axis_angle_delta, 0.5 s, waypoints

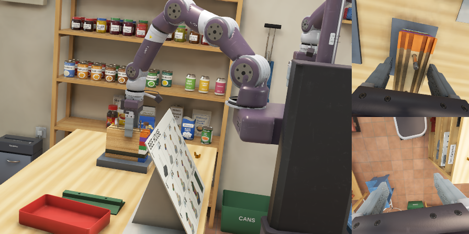R 346 -58 357, 0 0 -100, 0 100 0, 94. L 269 561 133, -1 1 -100, -99 16 1, 72. Base. Camera -1407 432 611, 97 -2 -24, 1 -99 10

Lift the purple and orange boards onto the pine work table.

right position: 0.0 -0.1 0.0
left position: 0.0 0.0 -0.4; rotation: 0.42 -0.65 0.63 0.5
base: 0.0 0.0 -0.1
